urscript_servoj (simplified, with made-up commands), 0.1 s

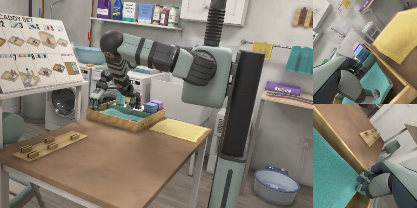R joints 98 10 5 52 -40 -38 -64, 596 -138 48, 1 0 -100, 15 99 0, 4, tips 12 31 105, 20 48 106, 5 46 105, -8 34 56. L joints 102 12 57 103 12 -12 -95, 377 -109 102, -4 -16 -99, 18 97 -16, 47, tips 12 -10 104, 18 -69 105, 3 -69 105, -11 -70 102. Torso joints 750. Base. Camera -12 1128 480, 22 -94 -25, -96 -25 12
right: servoj([1.7023, 0.1810, 0.0956, 0.8997, -0.6972, -0.6695, -1.1086])
right: rq_move(244)
right: set_thumb([0.012, 0.031, 0.105])
right: set_index([0.020, 0.048, 0.106])
right: set_middle([0.005, 0.046, 0.105])
right: set_ring([-0.008, 0.034, 0.056])
left: servoj([1.7749, 0.2085, 0.9960, 1.7898, 0.2050, -0.2111, -1.6518])
left: rq_move(107)
left: set_thumb([0.012, -0.010, 0.104])
left: set_index([0.018, -0.069, 0.105])
left: set_middle([0.003, -0.069, 0.105])
left: set_ring([-0.011, -0.070, 0.102])
set_torso([0.750])
set_base([0.000, 0.000, 0.0000])

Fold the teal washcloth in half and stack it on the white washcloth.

right: servoj([1.7107, 0.1810, 0.0940, 0.9037, -0.6973, -0.6738, -1.1053])
right: rq_move(241)
right: set_middle([0.005, 0.049, 0.106])
right: set_ring([-0.009, 0.034, 0.056])
left: servoj([1.7771, 0.2091, 0.9971, 1.7905, 0.2057, -0.2124, -1.6502])
left: rq_move(106)
left: set_thumb([0.013, -0.009, 0.104])
set_base([0.000, 0.000, 0.0001])
